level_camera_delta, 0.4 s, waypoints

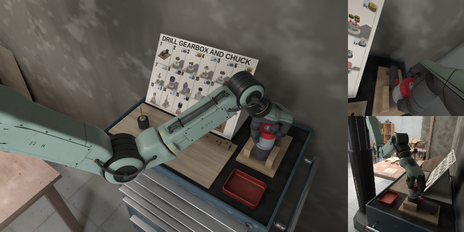R 261 598 550, 0 100 -1, 94 0 34, 48, tips 20 22 149, 31 89 150, 8 89 150, -14 51 67. Base. Camera 711, -3 67 74, 100 5 0

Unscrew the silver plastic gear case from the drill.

R500500500501432500485t501519496i499491499m500490497r500499501 B500500500
